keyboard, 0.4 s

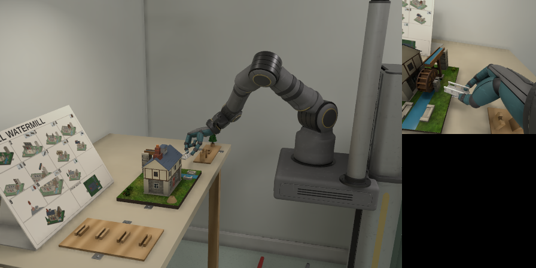R -37 499 1366, -31 80 -51, -85 0 53, 4, tips 14 27 104, 14 49 105, 6 38 53. Base. Camera 566, 0 30 95, 100 -1 0

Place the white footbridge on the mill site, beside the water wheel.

> d8 f12 s60 q12 x4 thumb -1 -4 1 index -1 4 2
